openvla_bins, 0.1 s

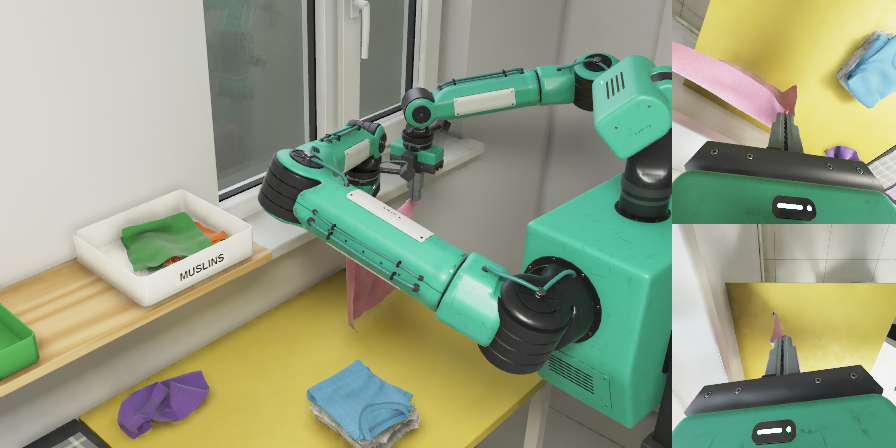R 178 -67 1876, 0 87 49, 83 27 -49, 1. L 52 16 1732, -1 87 49, -32 46 -83, 2. Base. Camera 1907, 0 -87 -49

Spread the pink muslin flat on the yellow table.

127 125 128 128 132 130 7 124 124 130 128 137 132 0 128 128 128
